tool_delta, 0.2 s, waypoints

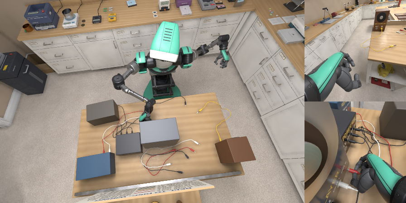R -98 1082 293, 30 82 -48, -95 29 -10, 1, tips 18 35 106, 19 56 108, 7 45 63, -10 44 55, -22 42 50. L 519 964 773, -36 88 -31, -65 0 76, 15, tips 17 -26 106, 17 -68 108, 6 -43 74, -10 -40 66, -21 -39 60. Base. Camera 1110, -5 90 43, 100 5 0

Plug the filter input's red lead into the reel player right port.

R508498503501500500499t501514493i503486491m500501499r500500500l500500501 L500500500500499500501t498500500i500500500m500500500r500500500l500499499 B500500500
